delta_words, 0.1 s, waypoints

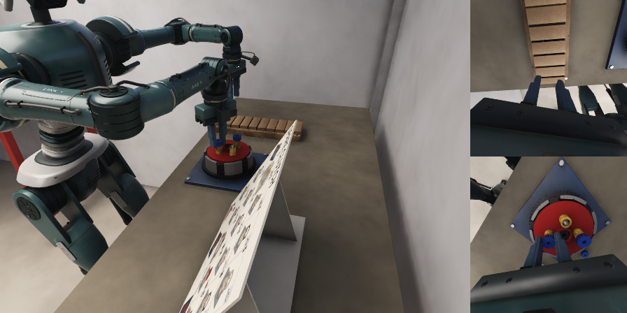R -62 421 778, -1 100 0, 78 0 63, 23. L -18 394 1095, 0 100 0, -56 0 -83, 30. Base. Camera 531, -2 52 85, 100 3 0

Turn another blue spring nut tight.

R up 1 near 2 tipnear 1 cw 53 close 23 L near 1 B500500500
